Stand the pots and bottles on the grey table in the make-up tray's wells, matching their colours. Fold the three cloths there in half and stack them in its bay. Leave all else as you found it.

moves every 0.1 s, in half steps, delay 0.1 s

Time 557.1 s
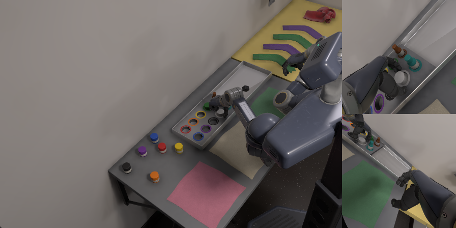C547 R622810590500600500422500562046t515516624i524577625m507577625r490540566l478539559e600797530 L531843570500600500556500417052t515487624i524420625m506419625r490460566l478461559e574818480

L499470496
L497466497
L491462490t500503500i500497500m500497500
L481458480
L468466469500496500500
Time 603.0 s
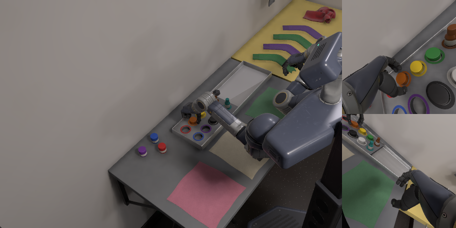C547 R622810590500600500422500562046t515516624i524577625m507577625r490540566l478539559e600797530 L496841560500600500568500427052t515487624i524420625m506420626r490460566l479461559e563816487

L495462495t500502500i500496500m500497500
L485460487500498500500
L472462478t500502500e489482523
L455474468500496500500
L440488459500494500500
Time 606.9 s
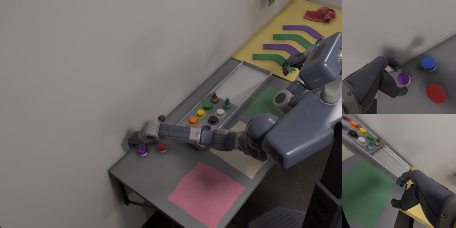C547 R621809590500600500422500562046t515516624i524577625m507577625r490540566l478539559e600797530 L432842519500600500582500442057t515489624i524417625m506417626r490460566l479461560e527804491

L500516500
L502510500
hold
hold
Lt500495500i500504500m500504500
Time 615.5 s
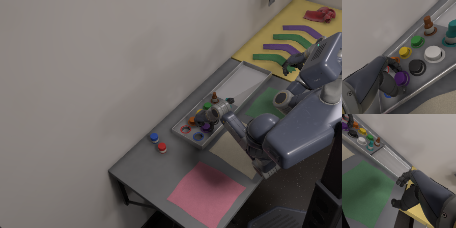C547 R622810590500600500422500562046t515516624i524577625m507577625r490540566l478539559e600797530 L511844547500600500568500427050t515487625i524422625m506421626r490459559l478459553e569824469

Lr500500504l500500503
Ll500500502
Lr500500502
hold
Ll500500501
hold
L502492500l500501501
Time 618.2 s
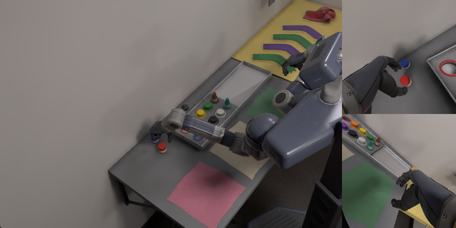C547 R621809590500600500422500562046t515516624i524577625m507577625r490540566l478539559e600797530 L458832523500600500581500442057t515489625i524417625m506417626r490460566l478461559e546813490

L492524494
L497520497
L500514500
L502508500
hold
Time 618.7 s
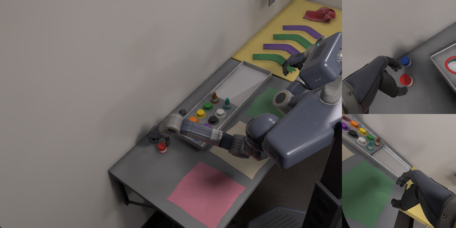C547 R622809590500600500422500562046t515516624i524577625m507577625r490540566l478539559e600797530 L456837523500600500581500442057t515489625i524417625m506417626r490460566l478461559e545814488

hold
hold
L501502498
L501508498
L504514499
L504520499
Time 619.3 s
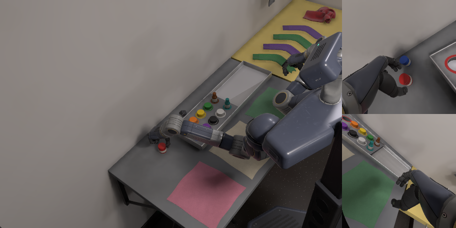C547 R622809590500600500422500562046t515516624i524577625m507577625r490540566l478539559e600797530 L456839522500600500581500442057t515489625i524417625m506417626r490460566l478461559e546814487

L504524499
L501524498e508502498
L501516498
L502508500
L502504500
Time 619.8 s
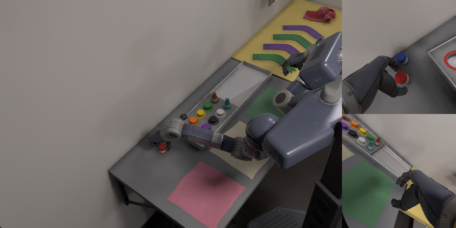C547 R622809590500600500422500562046t515516624i524577625m507577625r490540566l478539559e600797530 L457845522500600500581500442057t515489625i524417625m506417626r490460566l478461559e547816486

hold
hold
Lt500496500i500504500m500505500
Lt500495500i500505500
Li500505500m500506500
Lt500496500i500505500m500506500
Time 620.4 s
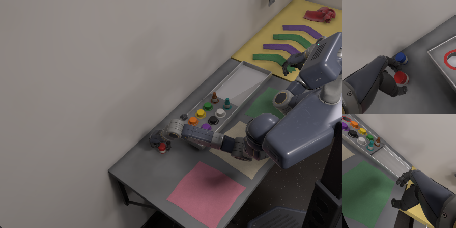C547 R622809590500600500422500562046t515516624i524577625m507577625r490540566l478539559e600797530 L457845522500600500581500442049t515486625i524421625m506421626r490460566l478461559e548816486

Lt500496500i500505500m500506500
Lt500496500i500505500m500506500
Lt500496500i500505500m500506500
Lt500495500i500505500m500506500
Lt500495500i500505500m500506500
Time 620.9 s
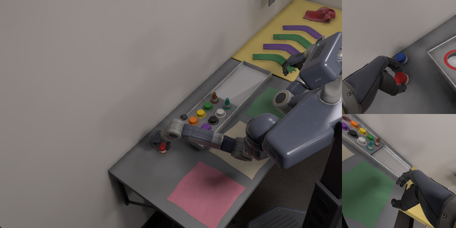C547 R622809590500600500422500562046t515516624i524577625m507577625r490540566l478539559e600797530 L457845522500600500581500442036t515480625i524428625m506429626r490460566l478461559e548816486

Lt500499500i500505500m500501499
Li500505500
Lt500494499i499501500m500504499
Lt501488498i499503499m500507499r500500498l501500498
Lt501486497m500507498r500500497
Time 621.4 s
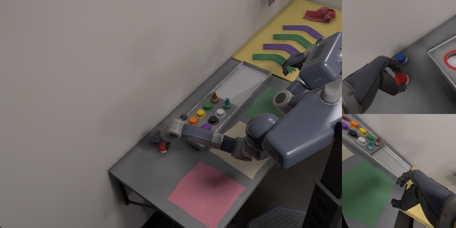C547 R622809590500600500422500562046t515516624i524577625m507577625r490540566l478539559e600797530 L457845523500600500581500442033t515480625i524432626m506431626r490460566l478461559e548816486

Li499504499l501499497
Li499505499r500500497
Lm500507498r500500497l501499498
Ll500500498
Lr500500497l500500498
Lt500487497l500500498
L501492498i500506498m500508497r500499497l500499498
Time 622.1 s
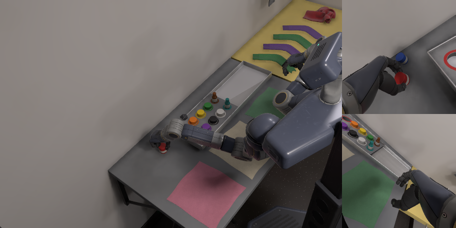C547 R622809590500600500422500562046t515516624i524577625m507577625r490540566l478539559e600797530 L457845522500600500581500442031t515478624i523432626m506431626r490460560l479460555e548816486

L501484498l500499498
L502474500t500486497l500499498
L502468500r499499498
L501456498t501485497l500499499
L502446500500504500500
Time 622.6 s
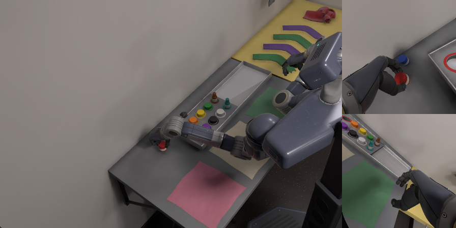C547 R622809590500600500422500562046t515516624i524577625m507577625r490540566l478539559e600797530 L457840522500600500581500442031t515478624i524433625m507432626r490459557l479459552e547815487

L513440511500506500500r500499499
L526442522500506500500t501484497m499508498
L547462542500508500500
L563486555500508500500i499506499r500499500
L571500561500510500500e542504502
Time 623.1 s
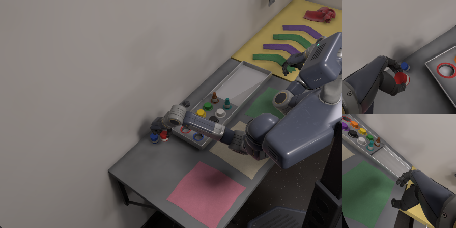C547 R621809590500600500422500562046t515516624i524577625m507577625r490540566l478539559e600797530 L462827528500600500578500438031t515478624i524432625m506431626r490457556l478458551e547811492

L571502561500508500500m500510497
L566502558500508500500
L558504552500508498500
L547516540500506498500
L536526528
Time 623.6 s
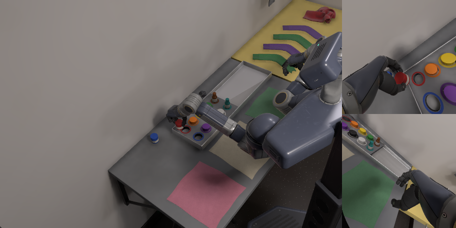C547 R622810590500600500422500562046t515516624i524577625m507577625r490540566l478539559e600797530 L480828544500600500573500432031t515478625i524432625m506431626r490457556l478458551e557813491

L520530516
L508528506
L502524500
L501516498
L501508498
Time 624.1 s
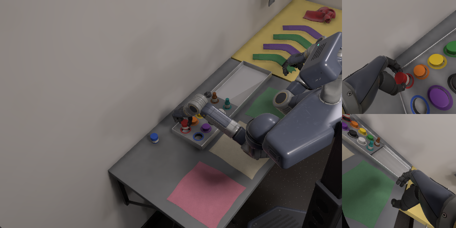C547 R622809590500600500422500562046t515516624i524577625m507577625r490540566l478539559e600797530 L485835549500600500572500431031t515478625i524432625m506431626r490457556l478458551e560815488

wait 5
L500498498
hold
L500498498
hold
hold
L501500498500500502500
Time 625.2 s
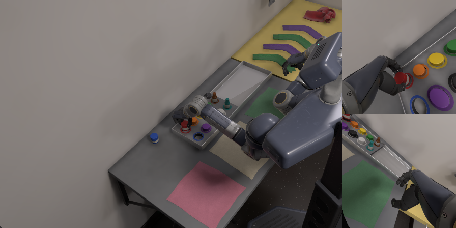C547 R622810590500600500422500562046t515516624i524577625m507577625r490540566l478539559e600797530 L485836549500600500572500431031t515478625i524432625m506431626r490457556l478458551e560816487

L501502498
L502504500
L500504500
L500506498
L500508498
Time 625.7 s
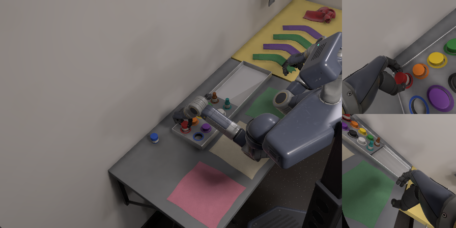C547 R622809590500600500422500562046t515516624i524577625m507577625r490540566l478539559e600797530 L485838549500600500572500431031t515478625i524432625m506431626r490457556l478458551e560816486

L501510498
L501510498i498507498m500509497
L501512498
L501512498
L501512498
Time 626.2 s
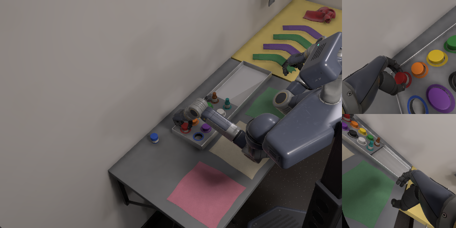C547 R622809590500600500422500562046t515516624i524577625m507577625r490540566l478539559e600797530 L485841549500600500572500431031t515478625i523432625m506431626r490457556l478458551e560817485

L500512500
L500510500
L501506498
L501504498
hold
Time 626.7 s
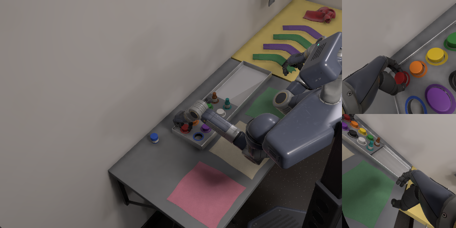C547 R622809590500600500422500562046t515516624i524577625m507577625r490540566l478539559e600797530 L485844549500600500572501431031t515478625i523432625m506431626r490457556l478458551e560818483

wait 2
Lt500492499i500503499m500504499
Lt500499500i500500501m500501500
Lt500501500i500498500m500498500
Lt500503500i500497500m500497500
Lt500504500i500496500m500496500
Lt500507500i500491500m500491500r500501502l500501501
Li500491500m500490500r500500504l500500503
Lm500490499r500501504l500501503
